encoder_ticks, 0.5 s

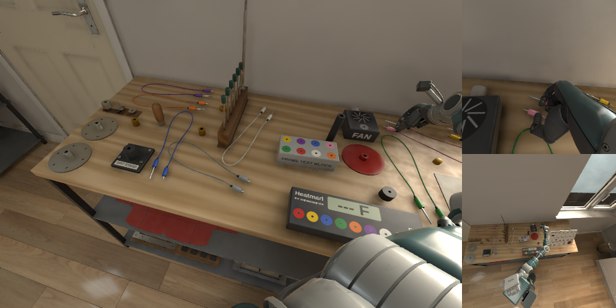R joints -27 70 48 48 74 -50 18, 308 -835 30, 34 13 -93, 34 -94 -1, 6, tips 18 32 105, 18 62 106, 6 44 73, -10 40 65, -21 39 59. Torso joints 571. Base. Camera 118 -46 529, 57 -33 -76, -51 -86 0
1737,2840,2593,2591,2890,1477,2257,6,18,32,105,18,62,106,6,44,73,-10,40,65,-21,39,59,571,0,0,2048

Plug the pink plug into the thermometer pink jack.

1814,2846,2543,2520,2966,1478,2133,10,18,28,106,17,65,108,7,44,75,-10,41,66,-21,39,60,571,0,0,2048
